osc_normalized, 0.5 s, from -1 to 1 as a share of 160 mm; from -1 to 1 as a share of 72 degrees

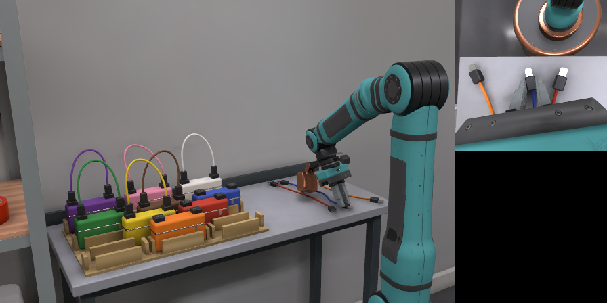R 388 -250 17, -45 4 -89, 10 100 0, 19. Base. Camera -441 1145 645, 67 -69 -27, -72 -69 -3

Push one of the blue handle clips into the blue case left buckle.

[0.050, -0.018, 0.210, 0.012, -0.034, 0.021, 1.00, 0.000, 0.000, 0.000]
